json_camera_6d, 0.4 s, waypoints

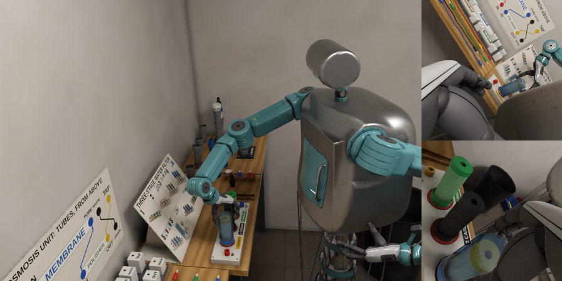R 56 305 1404, 9 90 42, 84 -29 45, 64, tips 15 7 125, 24 87 125, 6 87 126. L 461 300 1148, -39 -39 84, 83 -53 14, 96, tips 15 12 123, 21 -106 124, 4 -106 125. Base. Camera 1017, -9 -90 -42
{"right": {"position": [0.056, 0.305, 1.404], "rotation": [-0.530, -0.312, 0.788, 0.843, -0.293, 0.451], "gripper": 0.064, "thumb": [0.015, 0.007, 0.125], "index": [0.024, 0.087, 0.125], "middle": [0.006, 0.087, 0.126]}, "left": {"position": [0.461, 0.300, 1.148], "rotation": [-0.389, -0.754, -0.530, 0.835, -0.532, 0.144], "gripper": 0.096, "thumb": [0.015, 0.012, 0.123], "index": [0.021, -0.106, 0.124], "middle": [0.004, -0.106, 0.125]}, "base": [0.000, 0.000, 0.000]}

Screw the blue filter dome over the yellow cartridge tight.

{"right": {"position": [0.056, 0.305, 1.405], "rotation": [-0.527, -0.315, 0.789, 0.845, -0.290, 0.449], "gripper": 0.047, "thumb": [0.015, 0.018, 0.125], "index": [0.024, 0.075, 0.125], "middle": [0.006, 0.075, 0.126]}, "left": {"position": [0.461, 0.300, 1.149], "rotation": [-0.389, -0.753, -0.530, 0.835, -0.532, 0.144], "gripper": 0.096, "thumb": [0.015, 0.012, 0.123], "index": [0.021, -0.106, 0.124], "middle": [0.004, -0.106, 0.125]}, "base": [0.000, 0.000, 0.000]}
